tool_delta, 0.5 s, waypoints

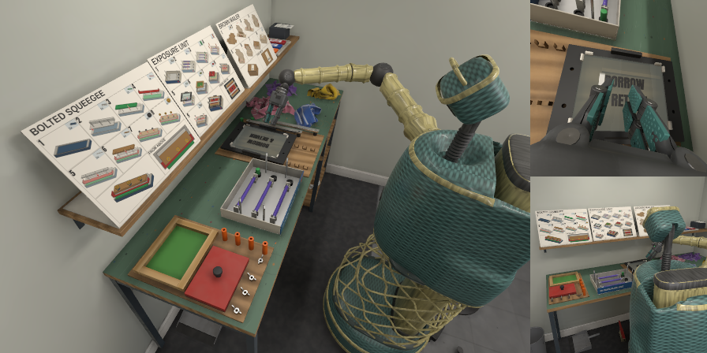R 44 794 1306, -35 80 -49, -86 -5 52, 28. Camera 937, 1 68 74, 100 -2 0

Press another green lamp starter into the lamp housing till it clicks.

R407569468498527508500
